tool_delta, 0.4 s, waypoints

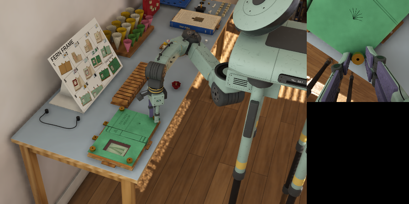R 25 1169 1333, 0 100 0, -29 0 96, 31. Base. Camera 1220, 1 63 77, 100 -1 0

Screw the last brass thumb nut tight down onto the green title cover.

R500501500500500562488
